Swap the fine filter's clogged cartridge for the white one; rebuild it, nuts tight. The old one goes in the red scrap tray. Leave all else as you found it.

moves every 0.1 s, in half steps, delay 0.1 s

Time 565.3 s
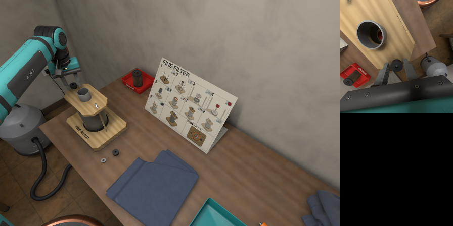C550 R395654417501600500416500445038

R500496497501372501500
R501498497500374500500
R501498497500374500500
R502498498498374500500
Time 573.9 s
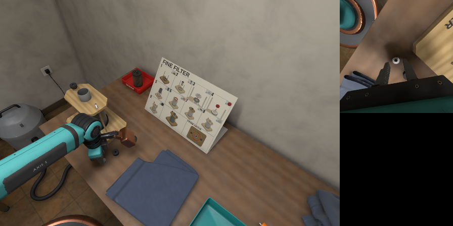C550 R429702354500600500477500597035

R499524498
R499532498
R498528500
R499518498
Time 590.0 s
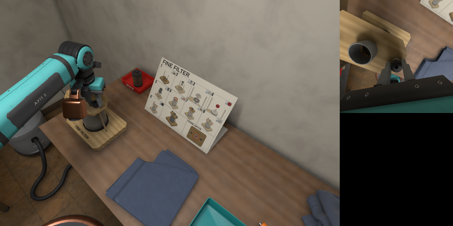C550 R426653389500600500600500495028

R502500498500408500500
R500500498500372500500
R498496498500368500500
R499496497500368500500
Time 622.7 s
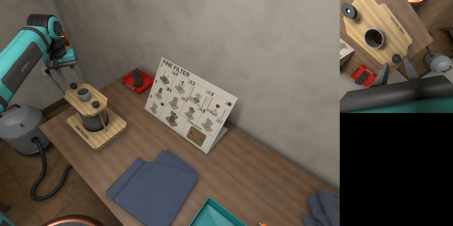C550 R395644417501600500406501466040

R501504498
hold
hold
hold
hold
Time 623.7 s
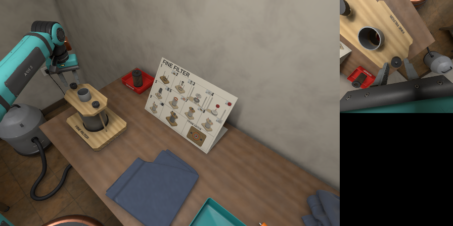C550 R395651417500600500406500466040

hold
hold
hold
R501498496500500500460
hold
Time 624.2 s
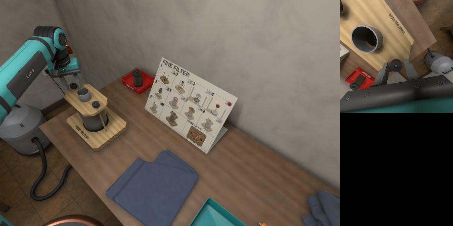C550 R395654417500600500406500466040

hold
hold
hold
hold
R501498498500536500500
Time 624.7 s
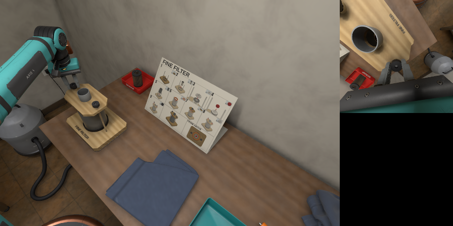C550 R395654417500600500406500466027

R501498498500572500500
R501498498500600500500
R500498498500606500500
R500496498500606500500
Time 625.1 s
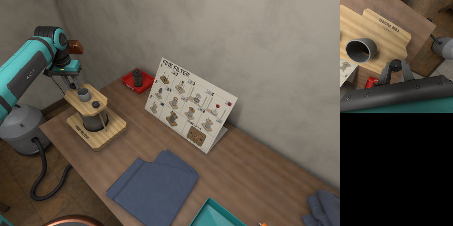C550 R395654417500600500400500509027

R500496498500606500500
R499496498500606500500
R501496497500606500500
R500496497500606500500
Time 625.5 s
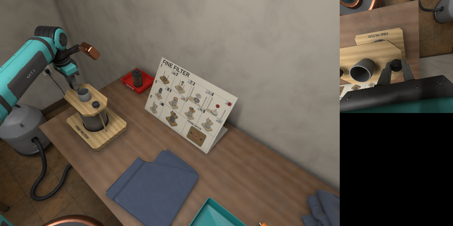C550 R395654417500600500426500568027

R500496497500606500500
R499496497500608500500
R499496497500608500500
R499496498501608498500
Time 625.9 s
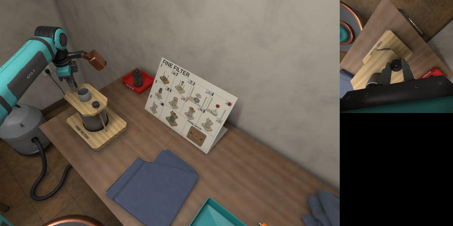C550 R395654417500600500483500598027

R498496498500602498500
R500496498500570500500
R500496498500536500500
hold
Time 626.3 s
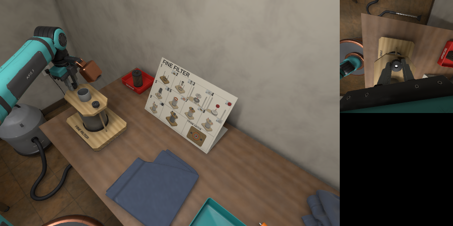C550 R395654417500600500535500594027

hold
hold
R499496498500504500513
hold
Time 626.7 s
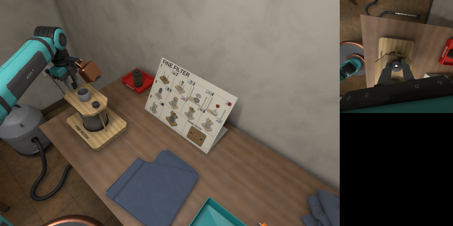C550 R395654417500600500536500593027

hold
hold
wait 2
R501472497501500502520
R501444497
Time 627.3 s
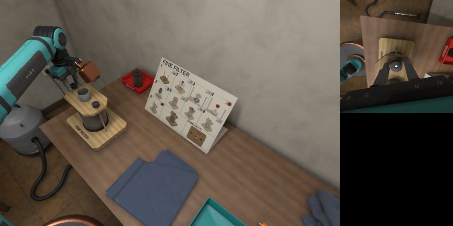C550 R395654417500600500538500593040

R501406497
R500390496
R500392496
R501410497
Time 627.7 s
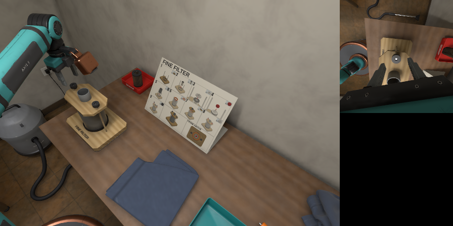C550 R395641417500600500538500593060

R501438497
R499462498
R500478496
R501486497
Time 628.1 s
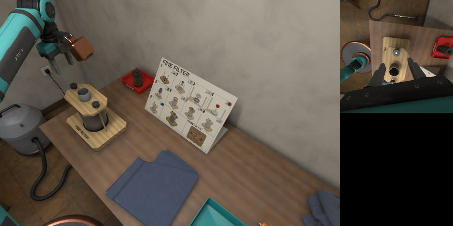C550 R395628417500600500538500593060

R501492497
hold
hold
hold
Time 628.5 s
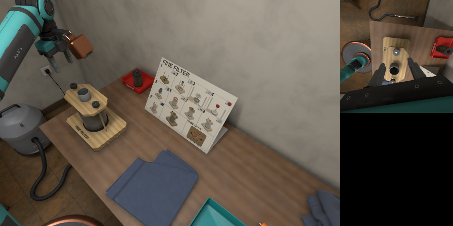C550 R395626417500600500538500593060

hold
hold
hold
hold
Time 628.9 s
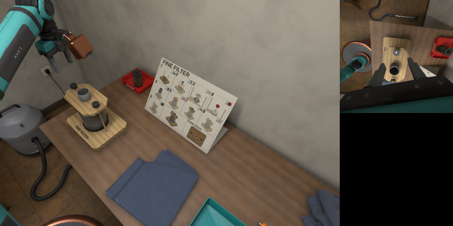C550 R395626417500600500538500593060

hold
hold
hold
hold
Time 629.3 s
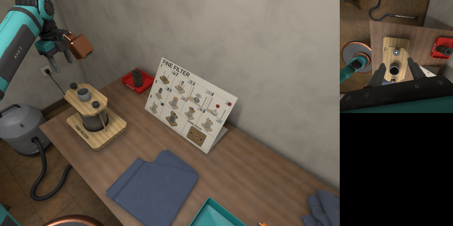C550 R395626417500600500538500593060

done
